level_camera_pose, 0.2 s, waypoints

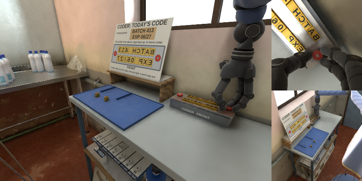R 356 251 468, 0 100 1, 100 0 7, 17, tips 0 -22 176, 15 17 177, -15 19 178. Base. Camera 320, -1 36 93, 100 2 0
R589563367500600501600500507017t500500500i500500500m500500500 B500500500

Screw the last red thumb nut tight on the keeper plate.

R589561366501600501589499545023t500497500i500503500m500503500
